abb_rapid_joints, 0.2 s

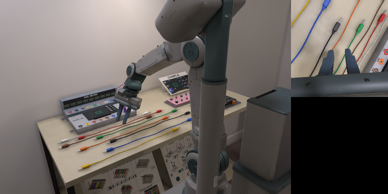R joints -4 1 2 118 25 55 45, 447 124 80, 10 36 -93, 77 56 30, 22. Torso joints 295. Base. Camera -393 517 570, 78 -49 -39, -55 -84 -5
MoveAbsJ [-4.5,1.0,2.2,118.1,25.2,55.2,45.2], vmax, fine, tool0;
g_MoveTo 21.9;
Set_torso [294.9];
Set_base [0.0,0.0,0.0];

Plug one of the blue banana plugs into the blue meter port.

MoveAbsJ [-3.8,0.9,1.7,119.7,32.1,58.2,47.1], vmax, fine, tool0;
